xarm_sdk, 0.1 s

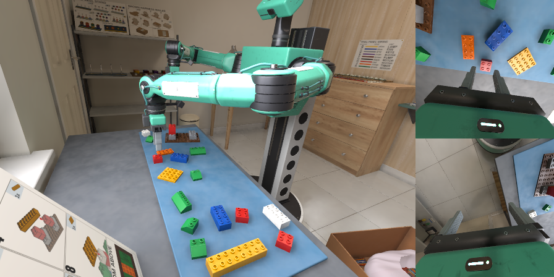R 464 -320 192, 0 -1 -100, 18 98 -1, 110. L 651 122 77, -1 0 -100, 4 100 0, 41. Base. Camera 776 788 401, -40 -82 -40, -91 42 6
right.set_servo_cartesian([463.7, -319.6, 192.5, -179.2, 0.2, 169.4])
right.set_gripper_position(850)
left.set_servo_cartesian([651.2, 122.0, 76.8, 179.9, -0.5, 177.6])
left.set_gripper_position(320)
base.move(0.0, 0.0, 0.0)

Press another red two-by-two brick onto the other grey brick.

right.set_servo_cartesian([463.7, -319.7, 192.0, -179.1, 0.2, 169.4])
left.set_servo_cartesian([653.2, 124.7, 75.5, 179.8, -0.5, 177.9])
base.move(0.1, 0.0, 0.0)
